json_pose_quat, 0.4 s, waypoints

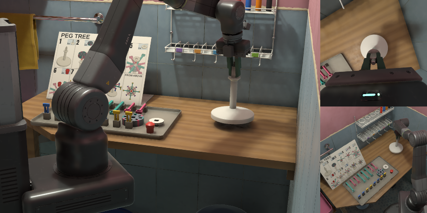R 673 147 199, 20 9 -98, 45 -89 1, 16. Base. Camera -300 -1207 609, 43 85 -31, 90 -45 1
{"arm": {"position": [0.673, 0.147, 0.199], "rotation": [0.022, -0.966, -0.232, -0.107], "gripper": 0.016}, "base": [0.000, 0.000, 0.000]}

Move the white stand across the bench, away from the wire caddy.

{"arm": {"position": [0.592, 0.105, 0.188], "rotation": [0.013, -0.986, -0.131, -0.104], "gripper": 0.007}}
